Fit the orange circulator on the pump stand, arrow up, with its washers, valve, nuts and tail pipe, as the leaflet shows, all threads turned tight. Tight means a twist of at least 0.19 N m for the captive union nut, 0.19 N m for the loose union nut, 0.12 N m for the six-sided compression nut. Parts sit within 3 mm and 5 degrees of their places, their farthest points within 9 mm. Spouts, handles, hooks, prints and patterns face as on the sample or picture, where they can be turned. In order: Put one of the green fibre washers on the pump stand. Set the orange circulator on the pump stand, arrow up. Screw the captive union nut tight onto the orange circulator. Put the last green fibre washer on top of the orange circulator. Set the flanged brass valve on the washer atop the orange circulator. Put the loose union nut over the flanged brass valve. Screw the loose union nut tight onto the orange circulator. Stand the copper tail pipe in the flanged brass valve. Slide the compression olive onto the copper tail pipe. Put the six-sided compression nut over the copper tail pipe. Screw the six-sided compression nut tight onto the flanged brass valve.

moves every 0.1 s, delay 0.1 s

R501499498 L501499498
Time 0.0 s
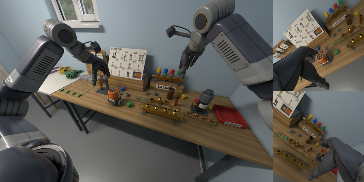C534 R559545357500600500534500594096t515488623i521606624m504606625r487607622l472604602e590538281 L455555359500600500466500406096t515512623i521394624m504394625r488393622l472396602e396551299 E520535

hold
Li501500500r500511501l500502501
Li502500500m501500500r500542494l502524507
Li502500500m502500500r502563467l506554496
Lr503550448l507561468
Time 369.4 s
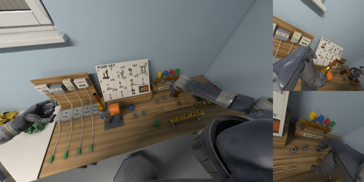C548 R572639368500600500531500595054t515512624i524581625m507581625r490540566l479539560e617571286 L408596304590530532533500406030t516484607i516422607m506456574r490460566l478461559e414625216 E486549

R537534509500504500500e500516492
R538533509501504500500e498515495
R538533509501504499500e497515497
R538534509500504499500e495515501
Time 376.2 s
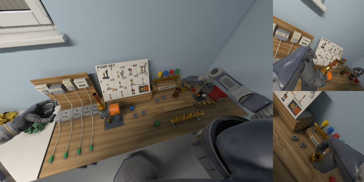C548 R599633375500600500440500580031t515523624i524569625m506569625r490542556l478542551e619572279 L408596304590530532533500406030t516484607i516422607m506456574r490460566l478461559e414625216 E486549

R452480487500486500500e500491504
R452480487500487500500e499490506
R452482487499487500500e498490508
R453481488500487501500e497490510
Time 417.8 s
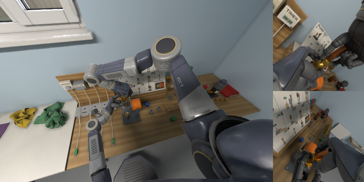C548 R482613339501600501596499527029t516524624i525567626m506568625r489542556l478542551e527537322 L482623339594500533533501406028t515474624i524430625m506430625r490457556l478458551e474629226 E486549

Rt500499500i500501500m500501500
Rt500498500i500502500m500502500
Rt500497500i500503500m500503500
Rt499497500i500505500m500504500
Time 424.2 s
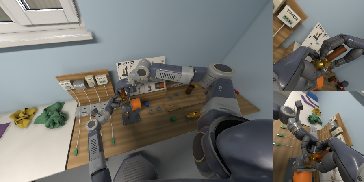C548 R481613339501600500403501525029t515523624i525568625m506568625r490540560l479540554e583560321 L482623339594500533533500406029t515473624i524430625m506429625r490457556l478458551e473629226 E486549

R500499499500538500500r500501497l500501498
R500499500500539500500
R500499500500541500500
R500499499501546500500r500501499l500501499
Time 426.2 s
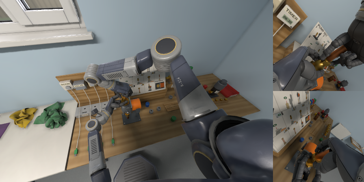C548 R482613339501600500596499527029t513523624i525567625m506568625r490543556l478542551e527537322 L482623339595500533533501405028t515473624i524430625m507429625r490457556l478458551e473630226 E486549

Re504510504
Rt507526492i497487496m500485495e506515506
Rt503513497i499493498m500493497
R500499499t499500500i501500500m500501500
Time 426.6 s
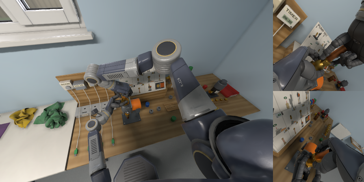C548 R482613339501600500596499527030t514523624i525568625m506568626r490543556l478542551e528540323 L482623339595501533533501405028t515473624i524430625m507429625r490457556l478458551e473630226 E486549

R499499499500498500500t499499500i500502500m500502500e498498499
R500499498500493500500t500498500i499503500m500503500e500492498
R500491498500490500500t500497500i499504500m500503500
R500478499500489500500t501492500i499509500m500508500r500499502l500499502
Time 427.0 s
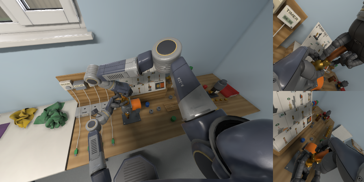C548 R482612339501600500594499535037t514520624i525571625m506571626r490543556l478542551e528538323 L482623339594501533533500406028t516473624i524430625m507429625r490457556l478458551e473629226 E486549

R500465499500489500500t501489500i499512500m500511500r500497504l501498503e509478495
R500455499500490501500t501493500i499509500r500498506l501498506e511476494
R501458499499487500500r500499505l500500504e515486498
R502470500500480500500r500500504l500500503e518498503
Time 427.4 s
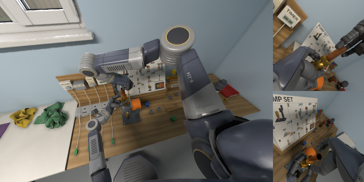C548 R482595340500600500586500551056t514511624i524582625m506582626r490540562l478540556e534529321 L482623339594500533533500406028t516473624i524430625m507429625r490457556l478458551e473629226 E486549

R502482502500474500500l500500502e522503505
R502491503500472500500r500500502e523502504
R502495502500471500500r500500502e525503504
R502496501500471500500l501500501e527504504
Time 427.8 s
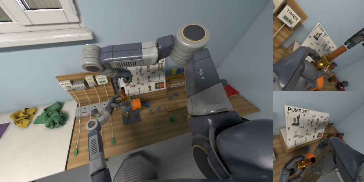C548 R483589341500600500557500582057t514511624i524582625m506582626r490540565l478540558e544530323 L482623339594500533533500406028t516473624i524430625m507429625r490457556l478458551e473629226 E486549

R502497502500471500500e528507504
R502497502500471500500
R502497502500471500500l500499501
R502497501500471500500e532510500
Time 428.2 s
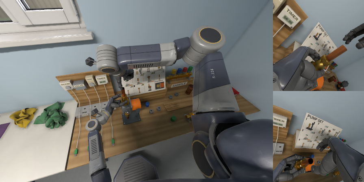C548 R484588343500600500522500598057t514511624i524582625m506582626r490540566l479540559e554532324 L482623339594501533533500406028t516473624i524430625m507430625r490457556l478458551e473629226 E486549

R502496501500471500500e532518501
R502496502500471500500e532517499
R502496503500471500500e531514496
R502496502500471500500e530514495
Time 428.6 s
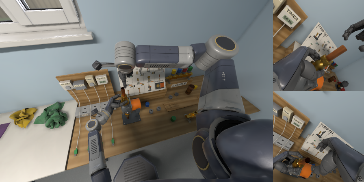C548 R485587344501600500477500597057t514511624i524582625m506582626r490540566l478539560e567537324 L482623339594501533533500406028t516473624i524430625m507430625r490457556l478458551e473630226 E486549

R502497501500471501500e528516494
R502497502500471500500
R502497502500472500500
R502496502500472500500
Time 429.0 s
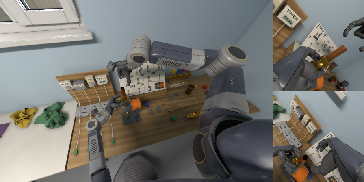C548 R486585346500600500434500575057t515511624i524582625m506582626r490540566l478539560e581546321 L482623339594501533533500406028t516473624i524430625m507429625r490457556l478458551e473629226 E486549

R502497502500475500500
R501497501500481500500e506512499
R500498499501488500500
hold
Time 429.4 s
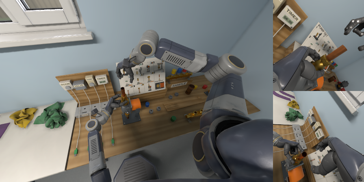C548 R487584347500600500415500553057t515511624i524582625m506582626r490540566l478539560e584551320 L482623339594501533533500406028t516473624i524430625m507430625r490457556l478458551e473630226 E486549

R499500498500499500500
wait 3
L500500498
L501500498
L502500498
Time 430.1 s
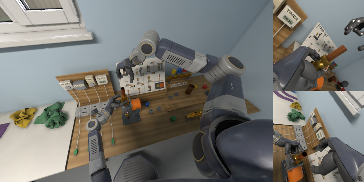C548 R487585347500600500414500551057t515511624i524582625m506582626r490540566l478539560e584552320 L482623339594501533533500406028t516473624i524430625m507430625r490457556l478458551e473629226 E486549

hold
R500499499
hold
hold
R510498494500504500500 Lt503479494i499510498m499512496
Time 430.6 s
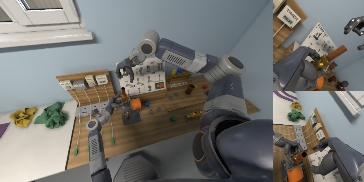C548 R487584347500600500414500551057t515511624i524582625m506582626r490540566l478539560e584552320 L482623339594501533533501406028t516473624i524430625m507430625r490457556l478458551e474629226 E486549

R522497490500509500500 Lt501494499i500503500m500504499
R531496487500512500500 Lt500501500i500499500m500499500
R535496485500514500500e528491479 Lt500502500i499498500m500498500
R536496484500515500500 Lt500503500i499496500m500497500
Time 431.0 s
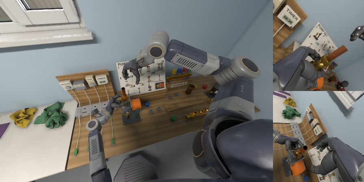C548 R499583342500600500424500565057t515511624i524582625m506582626r490540566l478539560e595549313 L482623339594501533533500406033t516476625i524428626m507428625r490457556l478458551e474629226 E486549

R536495483500515499500 L500499498t500504500i500496500m500496500
R535496484499515499500 L495499496500500499500t499514500i500488500m500488500r500502505l500500503
R533496485499514500500 L489499494t499515500i500488500m500488500r500501504l501502505
R527496488500511500500e517496478 L480499492t500511500i500492500m499492500r500501507l501503504
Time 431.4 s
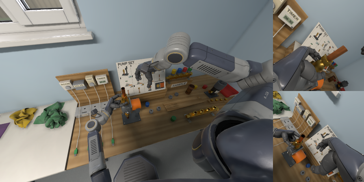C548 R513581336500600500439500579057t515511624i524582625m506582626r490540566l478539560e604548305 L481623338594500533533500406050t515485625i524420626m507420625r490459559l478458553e473629226 E486549

R519497491500508499500e512496484 L471499490r500501505l501502504
R508499494e505496492 L464500487t500501500r500501504l500501504
Re501500499 L459500485r500500502l500500503
R498500499500500500500 L459499485
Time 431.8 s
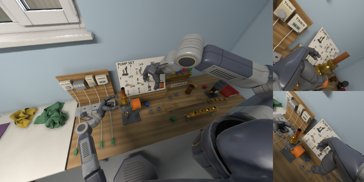C548 R520581333500600500447500585057t515511624i524582625m506582626r490540566l478539560e609547297 L468623334594500534534500406062t515492625i524415626m506415625r490460565l479461558e469631226 E486549

L462499486r500500501
L470499488
R500499498 L478500491
L489500495
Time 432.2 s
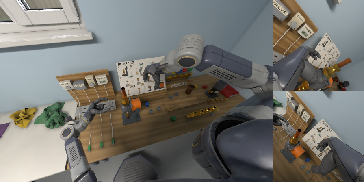C548 R520581333500600500447500585057t515511624i524582625m506582626r490540566l478539560e610547297 L453623329594500533534500406062t515492625i524415626m506415625r490460566l478461559e462633226 E486549

L496499498
hold
L500500499
hold
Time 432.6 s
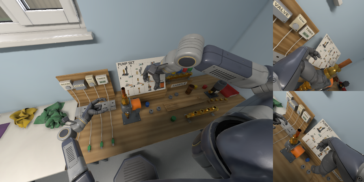C548 R520581333500600500447500585057t515511624i524582625m506582626r490540566l478539560e610547297 L451623328594500533533500406062t515492625i524415626m506415625r490460566l478461559e459633226 E486549

hold
hold
hold
hold
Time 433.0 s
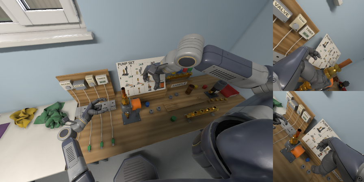C548 R520581333500600500447500585057t515511624i524582625m506582626r490540566l478539560e610547297 L451623328594500533533500406062t515492625i524415626m506415625r490460566l478461559e459633226 E486549

hold
hold
hold
hold
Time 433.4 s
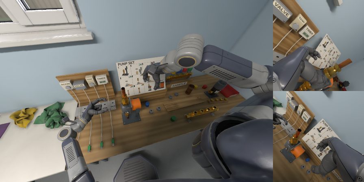C548 R520581333500600500447500585057t515511624i524582625m506582626r490540566l478539560e610547297 L451623328594500533533500406062t515492625i524415626m506415625r490460566l478461559e459633226 E486549

done
